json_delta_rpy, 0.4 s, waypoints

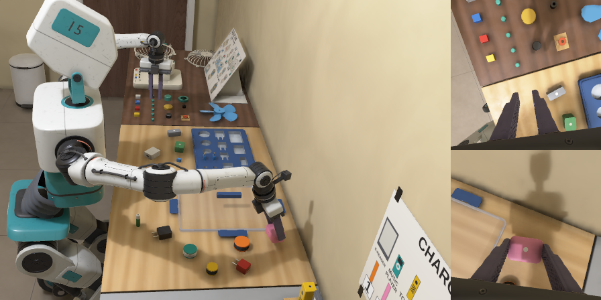R 655 -419 76, 38 3 -92, 7 -100 0, 63. L 401 399 162, 1 0 -100, 95 -31 0, 26. Base. Camera 70 -1399 1091, 30 78 -55, 95 -29 10

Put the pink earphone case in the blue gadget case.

{"right": {"position": {"x": 1.3, "y": 84.6, "z": 80.1}, "rotation": {"roll": -0.2, "pitch": 0.1, "yaw": -25.8}, "grip": 0.41}, "left": {"position": {"x": 0.0, "y": 0.1, "z": -0.2}}, "base": {"forward": -0.2, "left": -0.1, "turn_left": 0.0}}
